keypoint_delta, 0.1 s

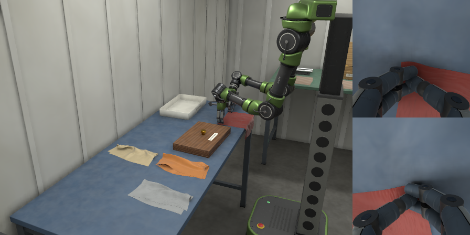R 365 815 2125, -9 98 -19, 51 20 83, 0, tips 0 -1 142, 12 0 145, -12 1 145. L 278 815 1928, 0 100 -1, 38 1 92, 0, tips 0 1 143, 12 0 145, -12 -1 145. Base. Camera 1690, 0 38 93, 100 1 0

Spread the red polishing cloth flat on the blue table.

R478500509500500501500500501t500513492i500488494m500488493 L479502509499499500499499500t500485492i500512493m500512494 B500500500
